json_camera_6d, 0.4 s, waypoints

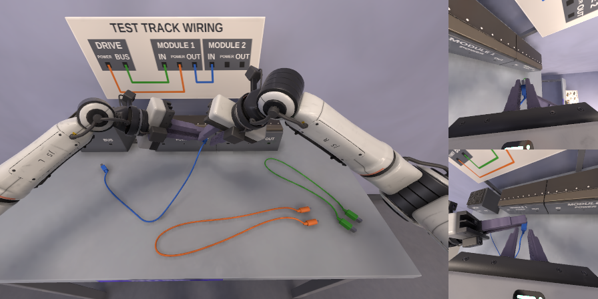R -46 -30 482, -52 21 83, 84 33 44, 26. L -70 -47 522, 74 10 66, 53 -69 -49, 13. Base. Head 3 45. Camera 499, 0 -71 -70
{"right": {"position": [-0.046, -0.030, 0.482], "rotation": [0.184, -0.918, 0.350, 0.836, 0.334, 0.436], "gripper": 0.026}, "left": {"position": [-0.070, -0.047, 0.522], "rotation": [-0.409, -0.718, 0.563, 0.530, -0.689, -0.494], "gripper": 0.013}, "base": [0.000, 0.000, 0.000], "head": [0.060, 0.779]}

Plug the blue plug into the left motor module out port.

{"right": {"position": [-0.057, -0.025, 0.502], "rotation": [0.192, -0.917, 0.349, 0.836, 0.339, 0.431], "gripper": 0.026}, "left": {"position": [-0.070, -0.047, 0.522], "rotation": [-0.409, -0.718, 0.563, 0.530, -0.689, -0.494], "gripper": 0.001}, "base": [0.000, 0.000, 0.000], "head": [0.060, 0.779]}
